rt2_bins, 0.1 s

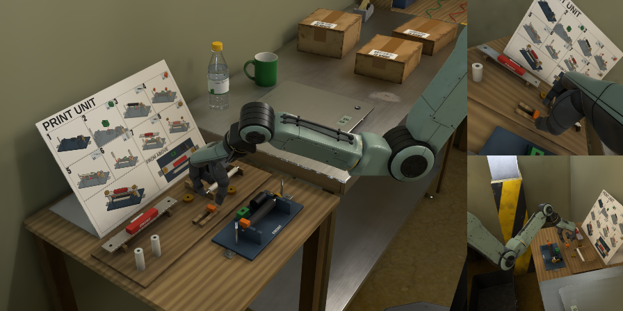R 667 -154 31, 0 0 -100, 62 -78 0, 19, tips 19 29 149, 20 83 150, 8 52 90, -13 48 80. Base. Camera 815 840 813, -17 -81 -56, -98 22 -2

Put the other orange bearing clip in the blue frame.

0 128 128 122 128 128 128 212 128 128 128 128 128 128 128 128 128 128 128 128 128 128 128
